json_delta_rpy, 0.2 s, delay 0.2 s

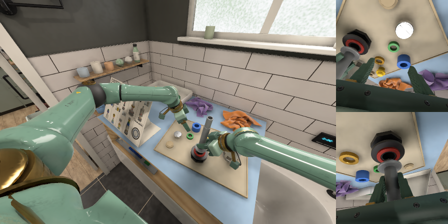R 481 62 990, 21 63 -75, -95 31 0, 27. L 553 173 1008, 25 -38 -89, 81 59 -2, 78. Base. Camera 122 42 1444, 68 38 -63, 49 -87 0

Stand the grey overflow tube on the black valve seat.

{"right": {"position": {"x": -1.4, "y": 0.2, "z": -4.5}, "rotation": {"roll": -0.1, "pitch": 0.2, "yaw": 0.0}, "grip": 0.01}}
